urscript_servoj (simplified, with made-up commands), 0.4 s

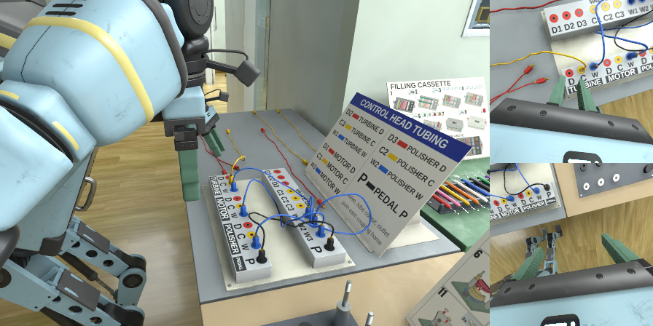R joints 160 85 -97 130 -61 114 -128, 299 -382 311, 0 0 -100, 0 -100 0, 110. L joints 151 16 -127 133 66 -49 98, 406 43 131, 41 -19 -89, -45 -89 -2, 23. Torso joints 407. Base. Camera 287 -776 525, 21 86 -47, 97 -23 1
right: servoj([2.7987, 1.4790, -1.6883, 2.2759, -1.0693, 1.9962, -2.2366])
right: rq_move(0)
left: servoj([2.6393, 0.2874, -2.2180, 2.3266, 1.1439, -0.8604, 1.7094])
left: rq_move(201)
set_torso([0.407])
set_base([0.000, 0.000, 0.0000])

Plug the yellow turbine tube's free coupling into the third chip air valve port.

right: servoj([2.8007, 1.4777, -1.6863, 2.2746, -1.0672, 1.9986, -2.2359])
left: servoj([2.6325, 0.5448, -2.1950, 2.1820, 1.6832, -0.9264, 0.8357])
set_torso([0.406])
